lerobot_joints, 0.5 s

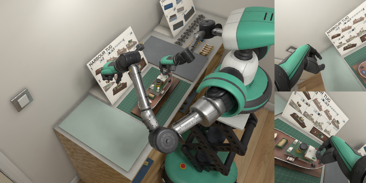R joints 74 27 -83 128 33 -106 93, 389 -1 154, 6 -2 -100, 99 -8 6, 0, tips 17 36 124, 18 56 125, 6 45 62, -10 43 56, -22 42 51. L joints 62 69 -22 110 72 -97 27, 473 354 365, -1 -1 -100, -100 0 1, 9, tips 15 -30 124, 15 -64 125, 6 -43 74, -10 -40 66, -22 -39 59. Torso joints 292. Base. Camera -7 900 1155, 35 -53 -77, -84 -55 0
{"right_j1.pos": 73.6, "right_j2.pos": 27.2, "right_j3.pos": -82.8, "right_j4.pos": 127.7, "right_j5.pos": 32.8, "right_j6.pos": -105.9, "right_j7.pos": 93.0, "right_grip.pos": 0, "right_thumb_x.pos": 16.7, "right_thumb_y.pos": 36.3, "right_thumb_z.pos": 123.8, "right_index_x.pos": 18.0, "right_index_y.pos": 55.6, "right_index_z.pos": 125.3, "right_middle_x.pos": 6.4, "right_middle_y.pos": 44.8, "right_middle_z.pos": 62.5, "right_ring_x.pos": -10.0, "right_ring_y.pos": 43.1, "right_ring_z.pos": 55.7, "right_little_x.pos": -21.9, "right_little_y.pos": 42.0, "right_little_z.pos": 50.6, "left_j1.pos": 61.6, "left_j2.pos": 69.3, "left_j3.pos": -21.5, "left_j4.pos": 110.1, "left_j5.pos": 72.1, "left_j6.pos": -96.7, "left_j7.pos": 27.0, "left_grip.pos": 9, "left_thumb_x.pos": 14.7, "left_thumb_y.pos": -29.7, "left_thumb_z.pos": 124.4, "left_index_x.pos": 15.1, "left_index_y.pos": -64.3, "left_index_z.pos": 125.4, "left_middle_x.pos": 6.4, "left_middle_y.pos": -43.2, "left_middle_z.pos": 74.2, "left_ring_x.pos": -9.6, "left_ring_y.pos": -40.3, "left_ring_z.pos": 65.6, "left_little_x.pos": -21.5, "left_little_y.pos": -39.1, "left_little_z.pos": 59.5, "t1.pos": 291.8, "forward.pos": 0.0, "left.pos": 0.0, "turn_left.pos": 0.0}

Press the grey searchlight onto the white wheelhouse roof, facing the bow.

{"right_j1.pos": 72.8, "right_j2.pos": 27.0, "right_j3.pos": -84.3, "right_j4.pos": 126.9, "right_j5.pos": 31.2, "right_j6.pos": -105.5, "right_j7.pos": 93.2, "right_grip.pos": 0, "right_thumb_x.pos": 19.7, "right_thumb_y.pos": 52.4, "right_thumb_z.pos": 117.8, "right_index_x.pos": 19.4, "right_index_y.pos": 39.4, "right_index_z.pos": 118.3, "right_middle_x.pos": 6.4, "right_middle_y.pos": 44.3, "right_middle_z.pos": 62.7, "right_ring_x.pos": -10.1, "right_ring_y.pos": 43.3, "right_ring_z.pos": 55.6, "right_little_x.pos": -21.2, "right_little_y.pos": 41.2, "right_little_z.pos": 51.2, "left_j1.pos": 61.7, "left_j2.pos": 69.2, "left_j3.pos": -21.7, "left_j4.pos": 109.9, "left_j5.pos": 71.9, "left_j6.pos": -96.7, "left_j7.pos": 26.9, "left_grip.pos": 10, "left_thumb_x.pos": 14.7, "left_thumb_y.pos": -29.2, "left_thumb_z.pos": 124.6, "left_index_x.pos": 15.1, "left_index_y.pos": -64.7, "left_index_z.pos": 125.4, "left_middle_x.pos": 6.3, "left_middle_y.pos": -43.3, "left_middle_z.pos": 74.4, "left_ring_x.pos": -9.7, "left_ring_y.pos": -40.5, "left_ring_z.pos": 64.9, "left_little_x.pos": -21.3, "left_little_y.pos": -39.1, "left_little_z.pos": 59.3, "t1.pos": 291.7, "forward.pos": 0.0, "left.pos": 0.0, "turn_left.pos": 0.0}
